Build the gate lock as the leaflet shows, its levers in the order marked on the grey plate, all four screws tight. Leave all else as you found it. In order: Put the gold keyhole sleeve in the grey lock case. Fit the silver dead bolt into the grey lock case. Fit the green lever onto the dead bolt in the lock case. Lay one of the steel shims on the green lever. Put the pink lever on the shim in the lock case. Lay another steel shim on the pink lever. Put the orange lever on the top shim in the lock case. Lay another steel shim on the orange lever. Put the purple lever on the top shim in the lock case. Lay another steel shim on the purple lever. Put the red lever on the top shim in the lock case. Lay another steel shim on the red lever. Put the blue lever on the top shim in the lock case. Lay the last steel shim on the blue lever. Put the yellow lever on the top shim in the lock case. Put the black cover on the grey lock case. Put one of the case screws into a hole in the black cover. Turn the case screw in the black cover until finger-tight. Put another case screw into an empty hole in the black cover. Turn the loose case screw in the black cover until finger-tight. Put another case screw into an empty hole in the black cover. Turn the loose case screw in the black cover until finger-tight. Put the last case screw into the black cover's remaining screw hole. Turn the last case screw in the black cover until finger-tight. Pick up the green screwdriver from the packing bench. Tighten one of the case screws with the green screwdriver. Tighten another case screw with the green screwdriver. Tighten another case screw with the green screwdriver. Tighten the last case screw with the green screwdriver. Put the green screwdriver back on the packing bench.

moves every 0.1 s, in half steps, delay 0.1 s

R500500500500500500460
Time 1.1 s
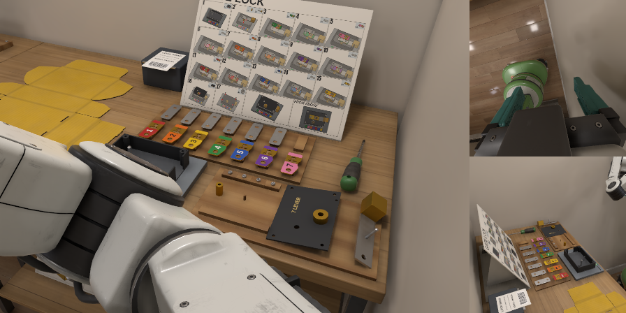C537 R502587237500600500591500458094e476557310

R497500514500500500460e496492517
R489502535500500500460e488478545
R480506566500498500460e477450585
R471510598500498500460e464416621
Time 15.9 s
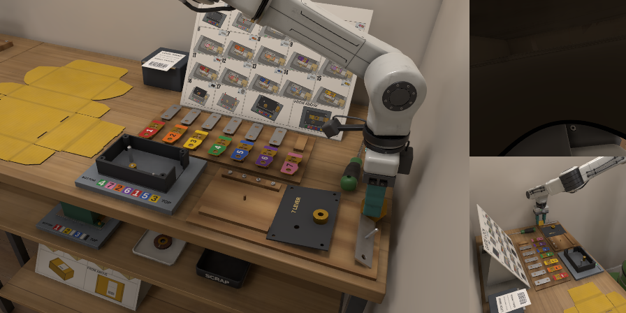C537 R566622382510599497466501406038e488527401

R498456501
R486432504498508497500e474460530
R466420509495520496500e452452541
R430442520491536494500e412468545
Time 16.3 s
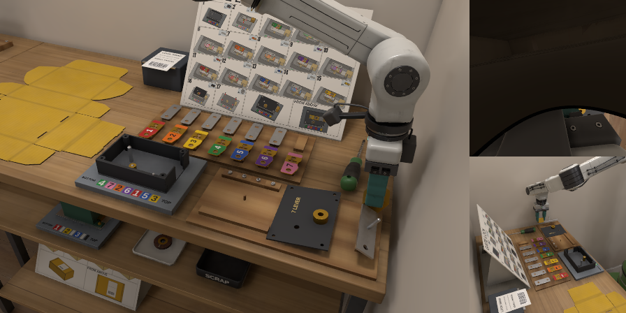C537 R564612383512599496462501408038e483520407

R403474525489552490500e379492540
R387494527487560487500e365506529
R386496528485560488500e368508518
R386496528485560488500e375508507
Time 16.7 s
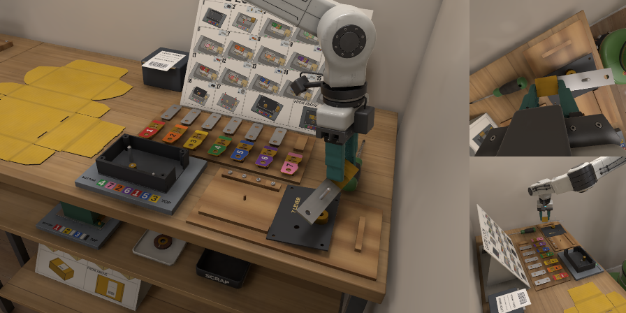C537 R547607387515598486435499424038e463519412

R384496529485560488500e383508497
R384496529485560491500e396504491
R381496529483560496500e415502489
R380496530483562499500e433498490
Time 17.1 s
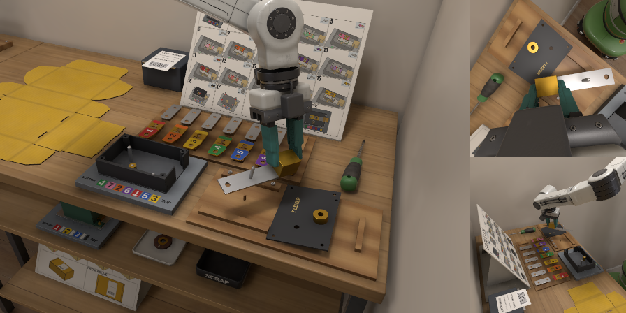C537 R519607394512594467407499465038e434521412

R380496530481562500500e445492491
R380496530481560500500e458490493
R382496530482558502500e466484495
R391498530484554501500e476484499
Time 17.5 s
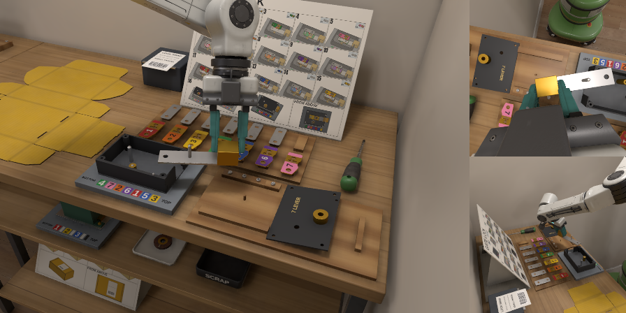C537 R497606400497589455400498503038e425520410

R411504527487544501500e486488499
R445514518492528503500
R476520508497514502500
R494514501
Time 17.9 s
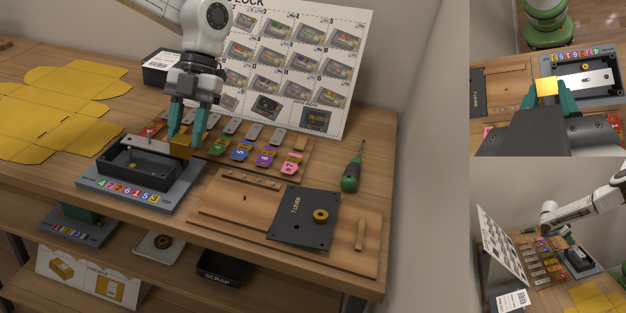C537 R478608405482585450406500535038e422519409

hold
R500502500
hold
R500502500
